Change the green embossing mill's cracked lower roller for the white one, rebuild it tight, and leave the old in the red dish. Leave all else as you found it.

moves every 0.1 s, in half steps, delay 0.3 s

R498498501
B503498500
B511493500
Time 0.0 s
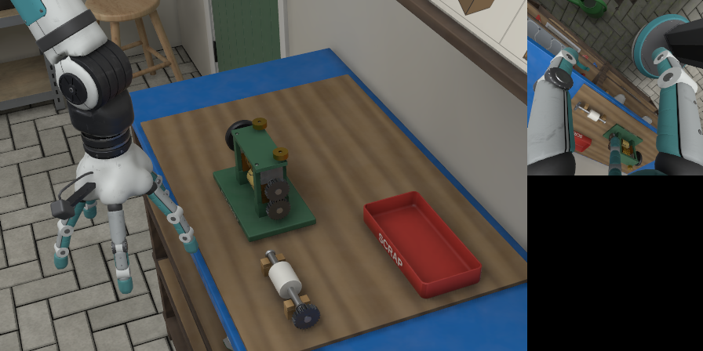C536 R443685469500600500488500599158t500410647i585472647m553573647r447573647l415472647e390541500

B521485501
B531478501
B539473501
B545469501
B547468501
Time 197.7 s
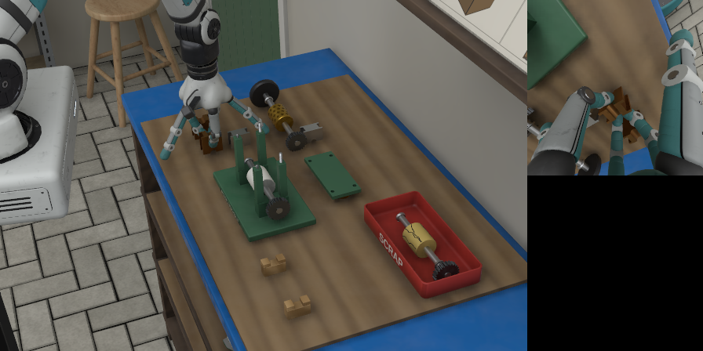C536 R458740614500600500465501594018t500484645i604466637m506516645r493516645l394465635e430591567

R499482498m486467473l506502504
R498466496i496501502m487467473r514467472l507502504
R502446490
R508430480i496501502m488467473
R518420464i496501502r513466473l503501502
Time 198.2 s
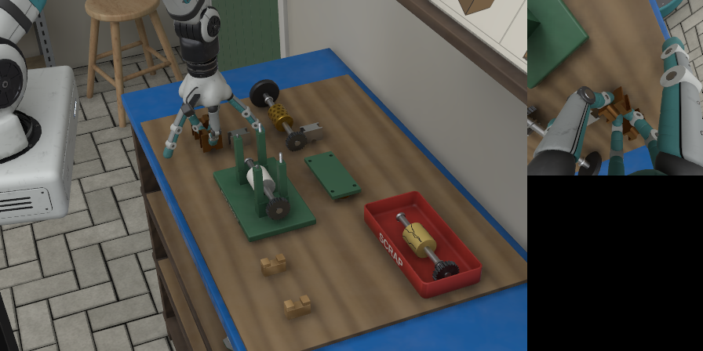C536 R458737614500600499465501594017t500484645i598468641m506515645r493515645l402468641e430590567

R527416446
R533420432i497501501m489467474r512466473l503501501
R537430423i497501501l501500500
R543438416
R545446412500502500500m490466474r511466473l501501500
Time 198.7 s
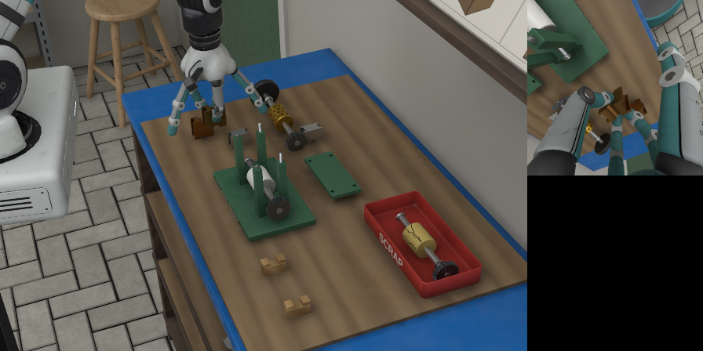C536 R463718605500600500465500594017t500484645i592470644m507515645r493515645l408470644e427576555

R546454409
R547460407
R547466407m491466475r510466474
R546474409
R542486418497500499500
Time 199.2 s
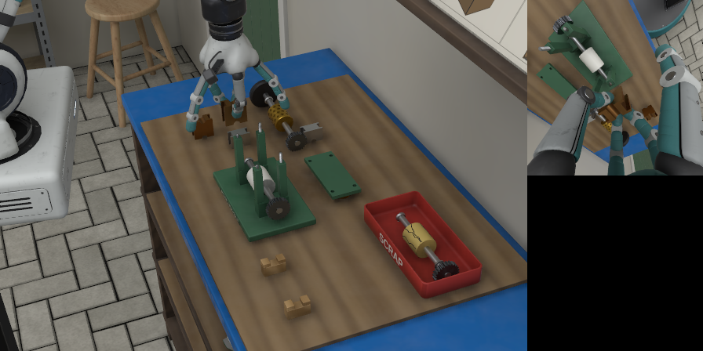C536 R475703582500600501466500594017t500483645i589471645m507515645r493515645l411471645e427564537

R535494431
R527504446m492466476r509466475
R520514459
R510520475t500539463m493466476r508465475
R504520489
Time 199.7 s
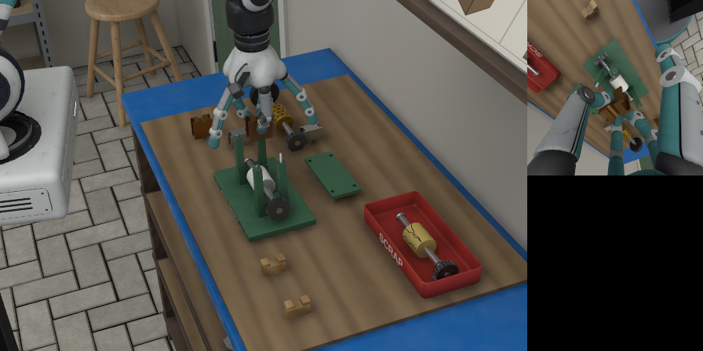C536 R487699561500600500466500594017t500483645i589471645m507515645r493515645l411471645e428561526

R498512496
Rm494466476r507466475
hold
hold
Rm495466477r506466476
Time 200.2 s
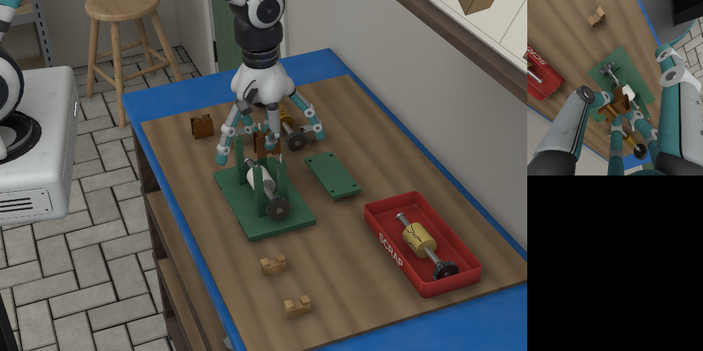C536 R489704557500600499466501594017t500483645i589471645m507514645r493514645l411471645e432562525

R499496498500502500500
hold
Rm496466477r505466476
R498500496
R501508497m497466478r504466477
R503516496498500501500
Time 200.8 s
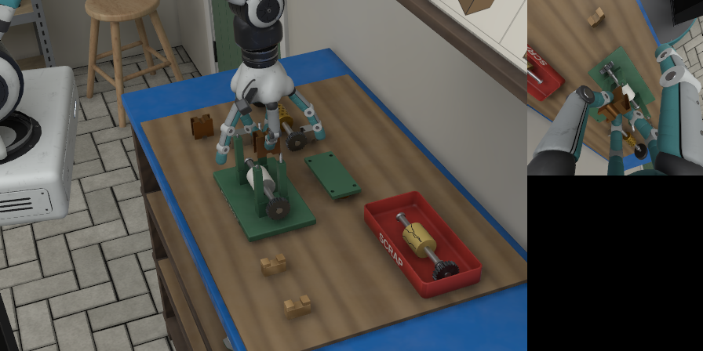C536 R489704557500600499467501594017t500482645i589471645m507514645r493514645l411471645e432562525

R503522496
R501526497m498466478r503466477
R499520498
R496514497
R496510497m499466478r502465477
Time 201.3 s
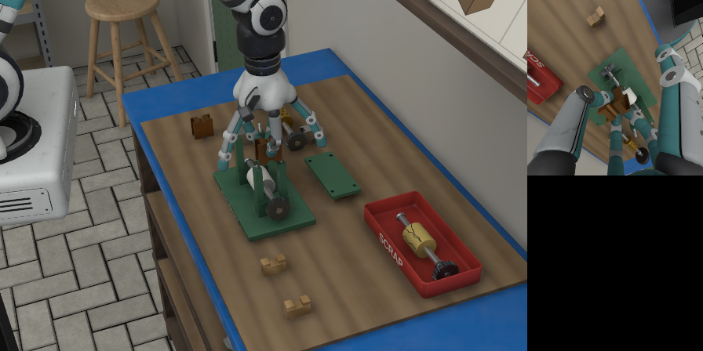C536 R490708556500600498467502594017t500482646i589471645m508514645r493514645l411471645e435564527

R499512498
R498516496
R498522496
hold
hold
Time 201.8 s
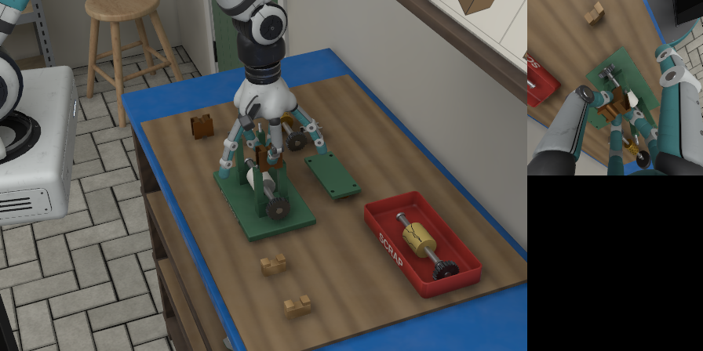C536 R490712557500600499467501594017t500482645i589471645m508513644r493514645l411471645e437566528

hold
R497520495
R497532495
R498538496
R498540496
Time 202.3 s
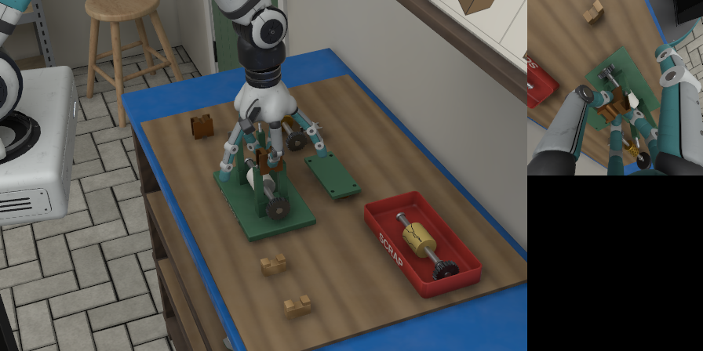C536 R490713557500600499467501594017t500482645i589471645m508513644r493514645l411471645e438567529

R497540495
R497540495
R498538496
R498538496
R498538496
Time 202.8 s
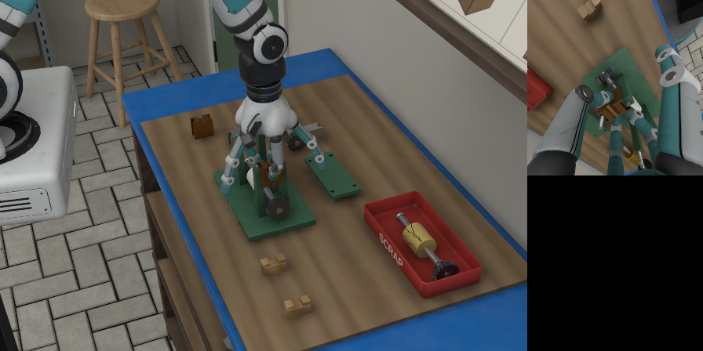C536 R490721557500600499467501594017t500482645i589471645m508513644r493514645l411471645e443571531

R497536495
R497530495
R498524496
R498518496
Rt500540465m481472472r519471472
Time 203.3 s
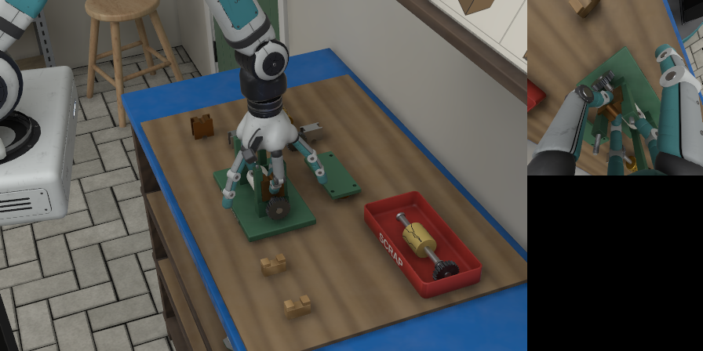C536 R490728557500600498467502594017t500482645i589471645m508513644r493514645l411471645e447576533

hold
hold
R498506496t500532477m486477482r513476481
R498498496t500512494m495491495r505491495
R498498496t500499500m501499500r500499500
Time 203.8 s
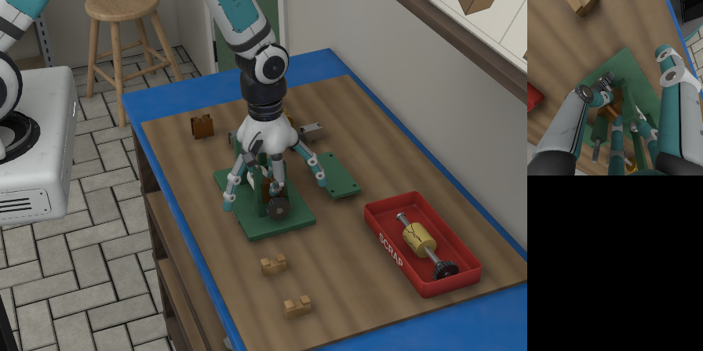C536 R490729557500600499467502594017t500483644i589471645m506514644r495514644l411471645e448577534

Rt500499500m501500500r499500500
hold
Rt500500499m500500499r499500499
Rt500498499m501501499r498501499
Rt500497500m502501499
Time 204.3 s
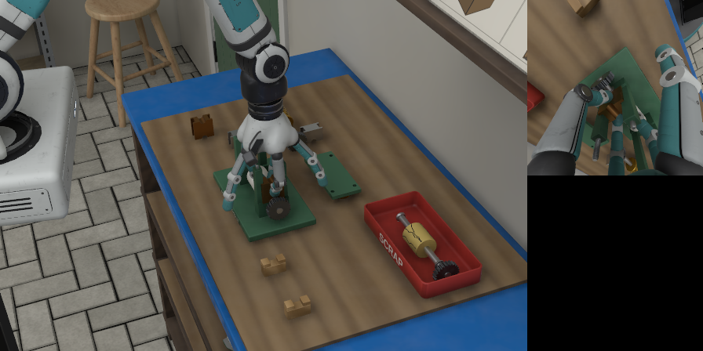C536 R490729557500600498467502594021t500480645i589471645m508516645r493517645l411471645e447576534

Rt500498500
Rt500500501
Rt500502500
hold
Rm500499500
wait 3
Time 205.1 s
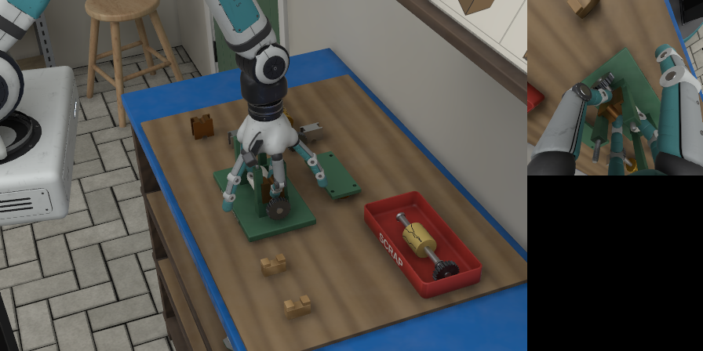C536 R490729556500600498467501594024t500479645i589471645m509518644r491518644l411471645e448576534

hold
hold
Rm499499500
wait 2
R498484496
R498466496
R499448498
R499438498
R496434497t500495501i509497495m504504501r496504501l491497495
R497438499t500494501i513496492m506505501r494505501l487495492
R496450504t500494502i513496492m507505502r494504502l483494490
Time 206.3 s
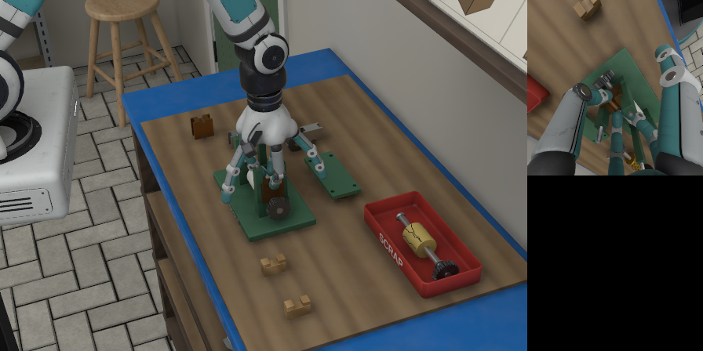C536 R490723556500600498467501594024t500479645i589471645m509517645r491518644l411471645e444572532

R491464513i512496492r496502501l486495491
R484476530t500498501i509497494m503502501r497501501l490497492
R472484548i507498494l495498495
R463494568t500499500i506498495l497499497
R456502582l498499498
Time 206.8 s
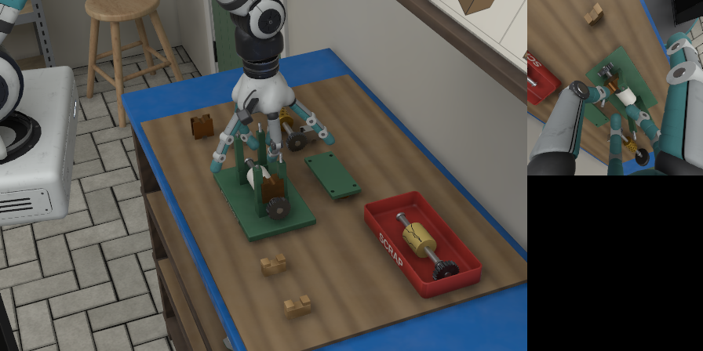C536 R489708558500600498467501594038t500473647i604466636m515522646r485522646l393465635e435565528

R452508591
R448514593l496499496
R448518596
R448520596503498501500
R449522595l498499498
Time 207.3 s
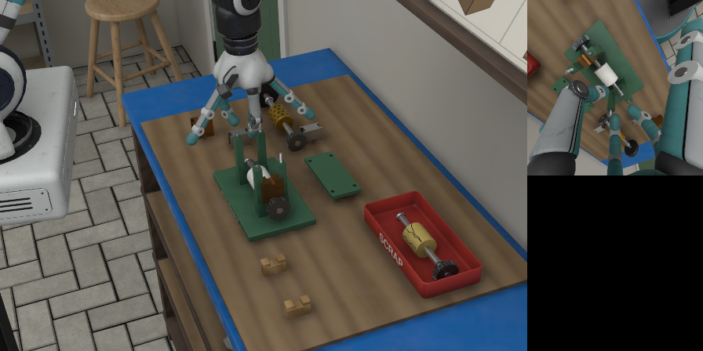C536 R479708577500600498467502594040t500472647i613463629m516523647r484522646l391464633e431566536

R450526592
R450530592
R452532591l496499496
R456532582504498500500
R462532571
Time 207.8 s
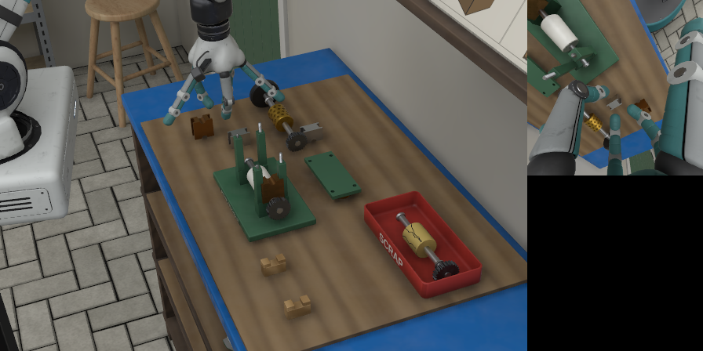C536 R465714604500600498466502594041t500472647i613463629m516523647r484522646l392465633e427573552

R470532556
R476532541
R484526526
R490520512
R496510502
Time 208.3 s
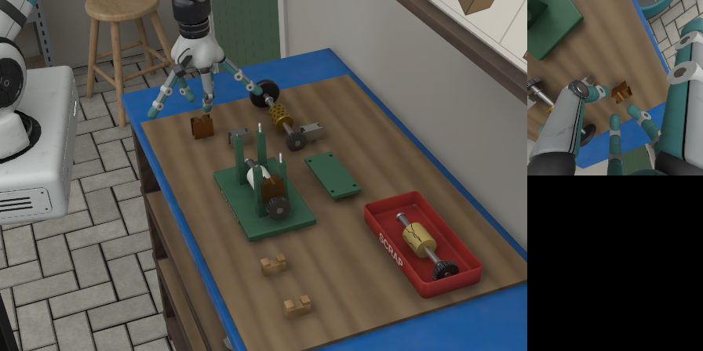C536 R455723626500600499465500594041t500472647i613463629m516523647r484522646l391465633e424584565

hold
R499498498
hold
hold
R499508498
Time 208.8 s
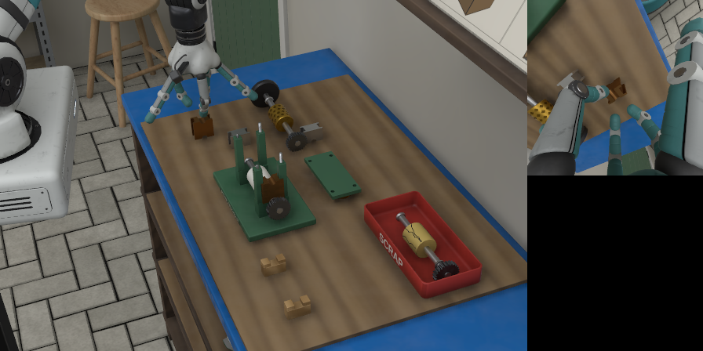C536 R453728630500600500465500594041t500472647i613463629m516523647r484522646l391465633e424588569

R499518498
R499528498
R499532498
R499532498
R499524498
R498518496
